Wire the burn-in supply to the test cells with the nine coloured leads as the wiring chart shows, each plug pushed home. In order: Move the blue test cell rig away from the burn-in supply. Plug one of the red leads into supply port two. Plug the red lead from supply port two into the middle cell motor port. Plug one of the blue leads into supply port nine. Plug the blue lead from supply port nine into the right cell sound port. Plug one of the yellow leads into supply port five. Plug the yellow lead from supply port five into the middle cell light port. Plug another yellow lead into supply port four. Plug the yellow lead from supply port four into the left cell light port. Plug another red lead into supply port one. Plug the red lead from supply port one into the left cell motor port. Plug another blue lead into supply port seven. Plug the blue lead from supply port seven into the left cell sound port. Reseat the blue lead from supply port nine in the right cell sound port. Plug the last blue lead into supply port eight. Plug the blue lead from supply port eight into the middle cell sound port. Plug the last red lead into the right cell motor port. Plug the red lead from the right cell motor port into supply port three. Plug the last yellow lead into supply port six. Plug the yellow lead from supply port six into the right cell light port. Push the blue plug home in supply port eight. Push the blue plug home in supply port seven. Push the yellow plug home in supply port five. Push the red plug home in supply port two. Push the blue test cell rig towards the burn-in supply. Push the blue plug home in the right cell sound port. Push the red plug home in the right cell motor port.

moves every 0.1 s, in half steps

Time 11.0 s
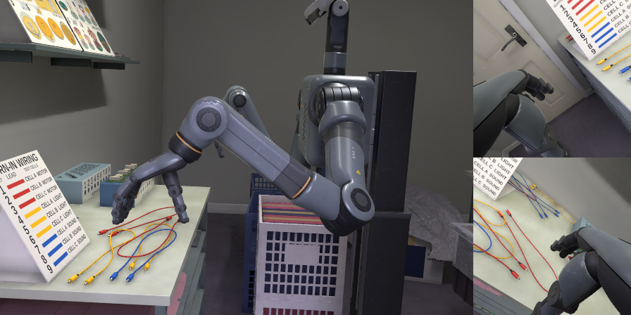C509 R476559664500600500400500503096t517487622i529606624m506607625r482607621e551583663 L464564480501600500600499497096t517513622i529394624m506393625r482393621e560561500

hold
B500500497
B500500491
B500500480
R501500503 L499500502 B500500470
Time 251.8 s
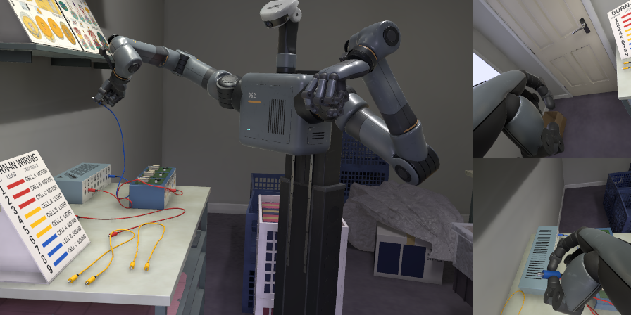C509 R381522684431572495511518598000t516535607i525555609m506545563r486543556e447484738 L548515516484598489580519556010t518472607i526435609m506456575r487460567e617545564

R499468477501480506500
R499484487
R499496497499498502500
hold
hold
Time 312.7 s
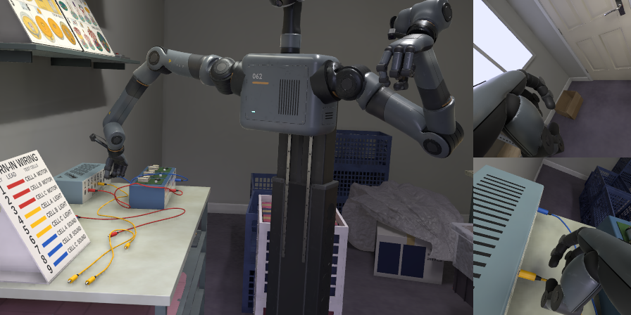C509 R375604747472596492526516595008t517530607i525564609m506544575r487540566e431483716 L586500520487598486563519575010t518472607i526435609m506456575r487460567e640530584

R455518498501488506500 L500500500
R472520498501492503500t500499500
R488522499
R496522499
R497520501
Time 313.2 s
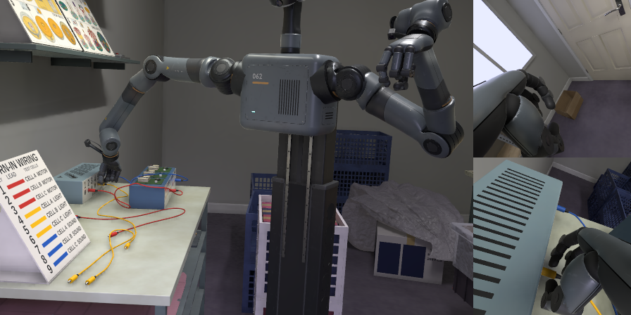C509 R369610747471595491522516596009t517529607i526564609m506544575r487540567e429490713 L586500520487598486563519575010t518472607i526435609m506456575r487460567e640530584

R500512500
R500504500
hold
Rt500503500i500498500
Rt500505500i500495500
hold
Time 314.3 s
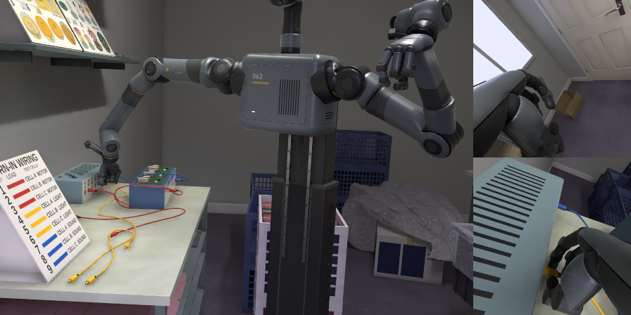C509 R369611747471595491522516596002t517533608i525559609m506544575r487540566e428492713 L586500520487598486563519575010t518472607i526435609m506456575r487460567e640530584

Rt502513493i499485491m500500497r500500497
Rt503519489i498481486
Rt503517490i499482488m500500497r500500497
Rt503518491i498481488m500500497r500500497
Rm500500497
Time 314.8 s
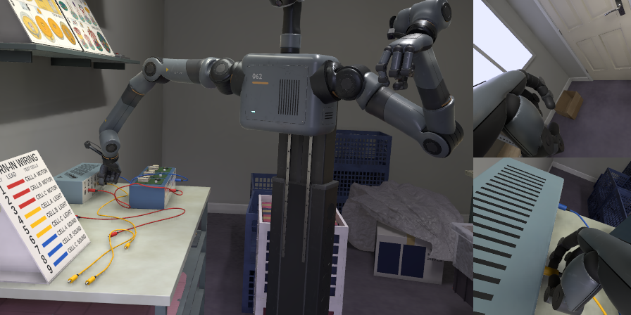C509 R369611748471595491522516596000t517536606i525557608m506544570r487540562e428492713 L586499521487598486564519575010t518472607i526435609m506456575r487460567e640530584

Rm500500497r500500497
Rt504517491m500500497r500500497
R501500496
R497498493m500500497r500501497
R494496491
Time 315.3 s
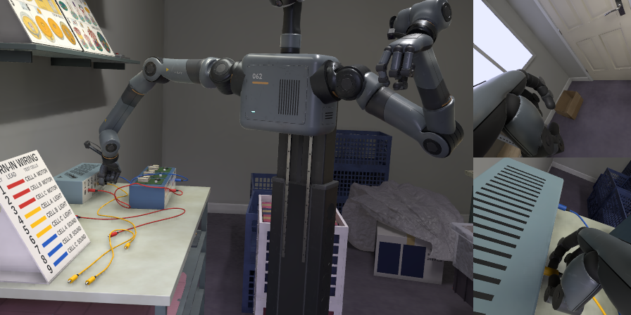C509 R369611748471595491522516596000t516537606i525557608m506544566r487541558e428492713 L586499521487598486564519575010t518472607i526435609m506456575r487460567e640530584

R487496487
R480498484m500501498r500501499
R480498484 L501502498
hold
R491500492 L498500496
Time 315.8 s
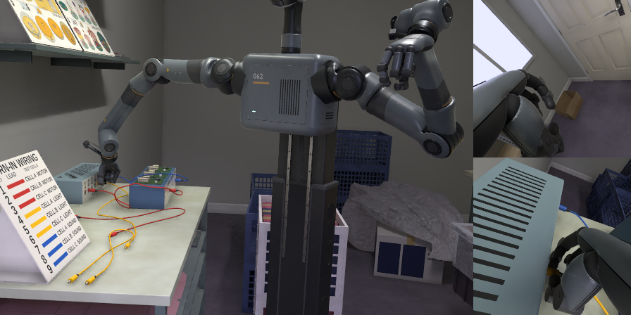C509 R368611747471595492523515596000t516537606i525557609m506545564r487542557e428493712 L586499521487598485564520575010t518472607i526435609m506456575r487460567e640530584

R496500495t504512494i499485491r500501500
R497500493t501504498i499494497r500501500
R497500493t500499500i500500501r500499500
Ri500501500r500499500
R496500495t500498500 L497502498
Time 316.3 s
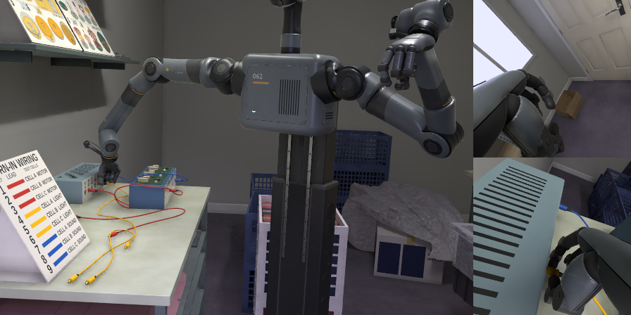C509 R368610747470595491522516596000t516536606i525561610m506545564r487542557e428492712 L587499521487598486563519575010t518472607i526435609m506456575r487460567e640530584

R497500498t500498500i500500499 L494502498
hold
Rt500499500i500499499
R501498498i500498499 L501500498
R503484499
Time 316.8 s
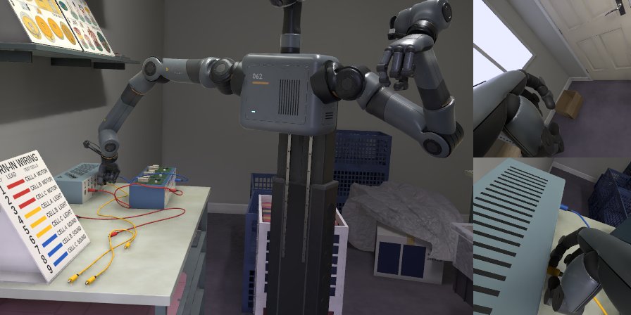C509 R368610747471595491522516596003t516534606i525562610m506545564r487542557e428492712 L586500521487598486563519575010t518472607i526435609m506456575r487460567e640530584

R507468500t500498500i500500498
R527464499t500495501i500503499m500499505r500499504
R552472499t501494501m500499507r500499505
R558478501i500503501m500498508r500500507
R550482501500500500500m500500506r500499506
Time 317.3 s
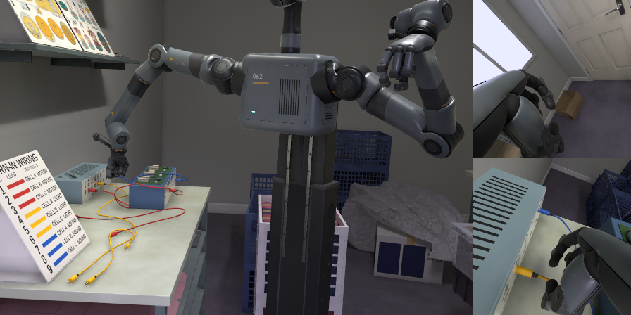C509 R379602747470595491521516596009t517528607i526564609m506543571r487541563e432481716 L586500520487598486563519575010t518472607i526435609m506456575r487460567e640530584

R527490499m500500504r500499505
R508498498i500501500
hold
hold
Rm500501501
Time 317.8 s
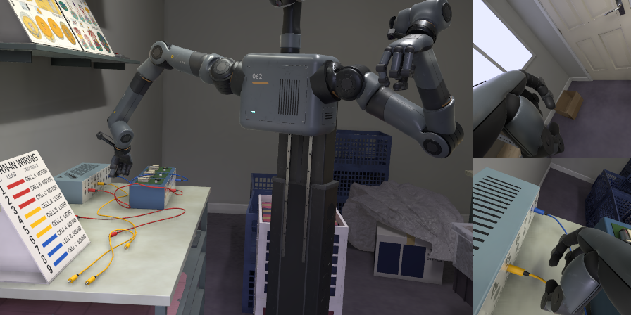C509 R381602746470595491521516596010t517528607i526565609m506543574r487540566e434478718 L586500520487598486564519575010t518472607i526435609m506456575r487460567e640530584

hold
R501484496500498500500
R505456486500496500500
R510434464502488501500
R519426433502478501500e552442531 L503500499
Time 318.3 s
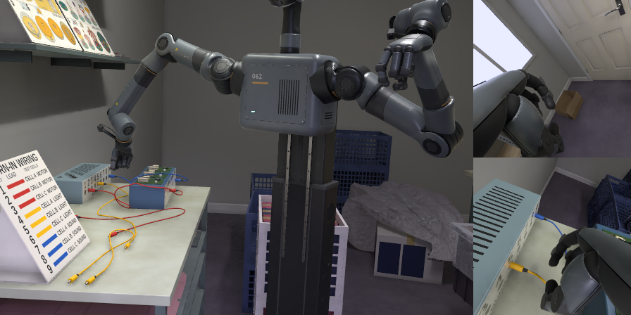C509 R383591741471595489515515598010t517528607i526565609m506544575r487540566e438471720 L585500520487598486564519575010t518472607i526435609m506456575r487460567e640530584

R525432406502470501500
R530446389502466501500 L503500499
R530462382503464499500
R529474379503462499500
R530480378502462501500
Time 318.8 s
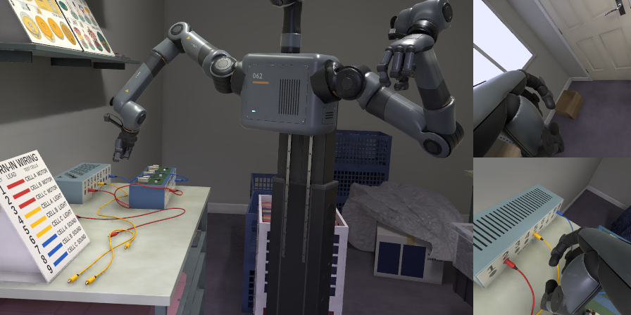C509 R391579710475595482481513597010t517528607i526565609m506544575r487540566e448461725 L586500520487598486563519575010t518472607i526435609m506456575r487460567e640530584

R533486377501462503500 L497500501
R534490376502464501500
R534494376502464501500e475522490
R534500376501464503500e467530487
R536504377501464503500
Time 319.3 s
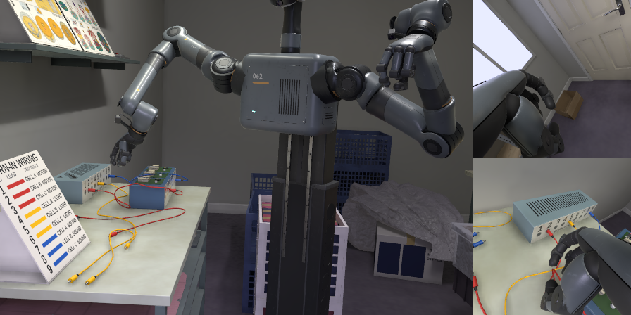C509 R401577676480595476449511585010t517528607i526565609m506544575r487540566e443465723 L586500520487598486563519575010t518472607i526435609m506456575r487460567e640530584

R537508378501464503500
R537512378500466500500
R537514378500466500500
R540518377501466503500
R541522380501466503500
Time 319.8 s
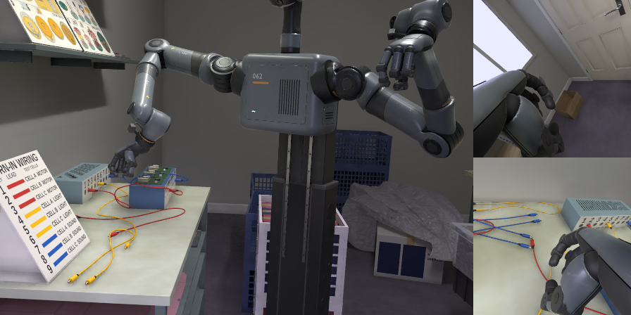C509 R413581643488595471423509564010t517528607i526565609m506544575r487540566e429478709 L586500520487598486563519575010t518472607i526435609m506456575r487460567e640530584

R541526380499466502500
R540532385499468502500
R542538386499468504500e469564406
R541546390499470504500e478558405
R542556393499472502500
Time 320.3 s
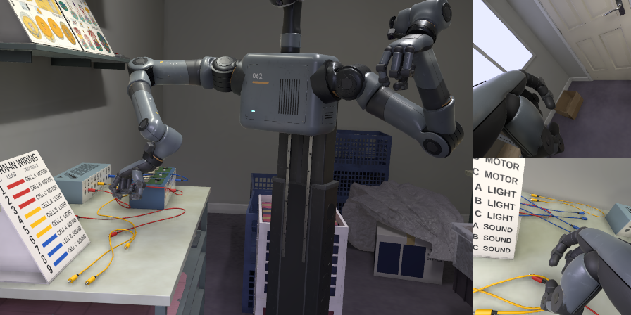C509 R424592611494595469408507538010t517528607i526565609m506544575r487540566e419495685 L586500520487598486563519575010t518472607i526435609m506456575r487460567e640530584

R537568404499474502500
R530582417499478502500
R522582440500484500500
R511568466500492500500
R505544486
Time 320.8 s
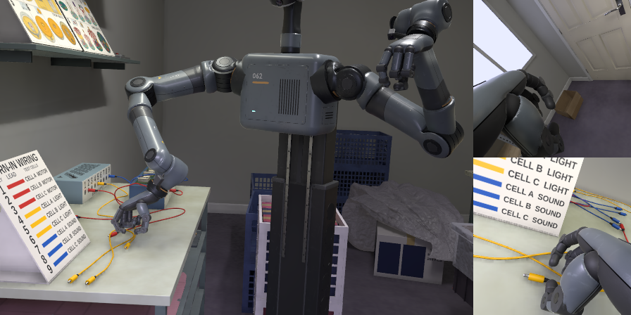C509 R430611594498595468403506524010t517528607i526565609m506544575r487540566e422512665 L586500520487598486563519575010t518472607i526435609m506456575r487460567e640530584

R501520498
R499504502
hold
hold
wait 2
R498500499
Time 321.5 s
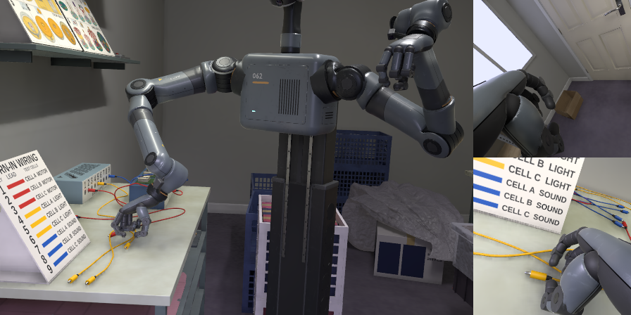C509 R430613594498595468403507524010t517528607i526565609m506544575r487540566e423514664 L586500520487598486563519575010t518472607i526435609m506456575r487460567e640530584

R498500499500498500500 L502498501
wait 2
L500500500
R498502499
R496514492
R493528485498498499500
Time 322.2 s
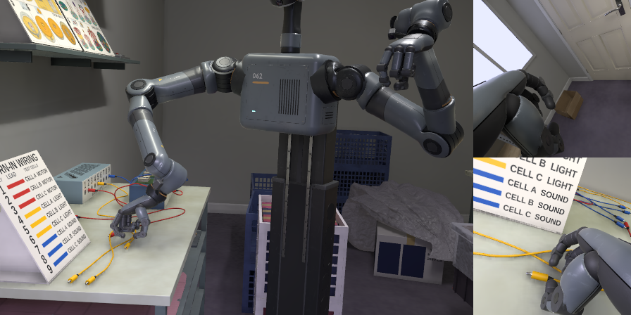C509 R430614593499595468403507523010t517528607i526565609m506544575r487540566e423514664 L586499520487598486563519575010t518472607i526435609m506456575r487460567e640530584

R496532488
R498526496
R500514500
hold
Rt500502501i500498501
